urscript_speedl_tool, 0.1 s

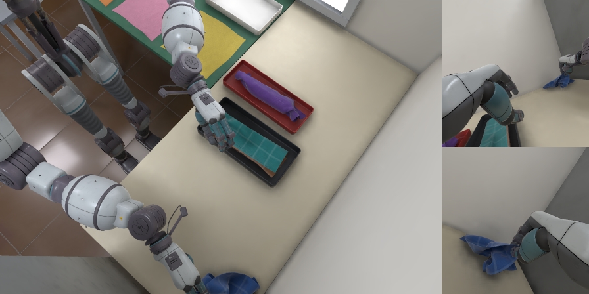R -56 959 -87, 35 77 -54, 42 -64 -64, 0, tips 21 52 151, 29 68 154, 5 66 152. L -9 912 348, 23 74 -63, -57 63 53, 45, tips 21 -25 153, 30 -90 155, 6 -91 155. Base. Camera 1047, 0 94 34, 100 0 0

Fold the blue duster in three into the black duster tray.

speedl(in_tool([0.027, 0.016, -0.068, 0.04, 0.05, -0.05]), a=5) # right
rq_move(255) # right
set_thumb([0.000, 0.000, 0.000]) # right
set_index([0.000, 0.000, 0.000]) # right
set_middle([0.000, 0.000, 0.000]) # right
speedl(in_tool([0.000, 0.000, 0.000, 0.00, 0.00, 0.00]), a=5) # left
rq_move(159) # left
set_thumb([0.000, 0.000, 0.000]) # left
set_index([0.000, 0.000, 0.000]) # left
set_middle([0.000, 0.000, 0.000]) # left
set_base([0.000, 0.000, 0.00])
